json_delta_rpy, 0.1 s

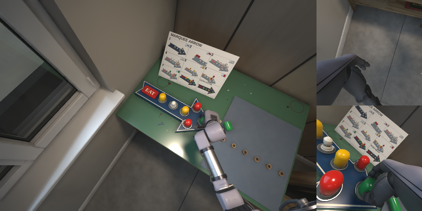R 372 -333 887, 2 1 -100, 84 -54 1, 32, tips 15 25 123, 23 71 125, 5 72 124, -12 43 56, -28 40 51. L -165 255 659, -79 -9 -61, -61 -3 79, 96, tips 15 12 123, 26 -105 124, 5 -106 125, -16 -106 122, -40 -102 103. Base. Camera 215 -15 1734, 35 -10 -93, -27 -96 0

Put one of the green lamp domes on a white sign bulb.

{"right": {"position": {"x": 2.1, "y": 0.0, "z": 3.6}, "grip": 0.18}}
